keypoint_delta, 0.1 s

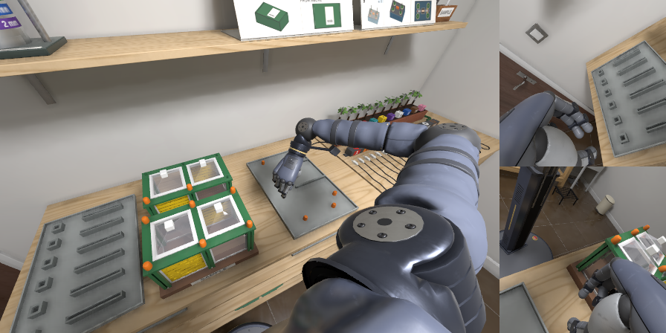R 132 513 411, -1 100 -1, -59 -1 -81, 16, tips 15 25 124, 15 69 125, 6 43 74, -10 40 66, -21 39 60. L -520 342 -23, 0 100 0, 62 0 -78, 18, tips 15 -30 124, 24 -63 125, 6 -64 126, -10 -40 66, -22 -39 59. Base. Head -38 44. Camera 693, 0 69 72, 100 0 0

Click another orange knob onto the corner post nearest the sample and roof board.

R534542496503500506498501499t500500500i500499500m500500500l500500500 L500500500t500500500i500500500m500499500r500499499l500500500 E500500
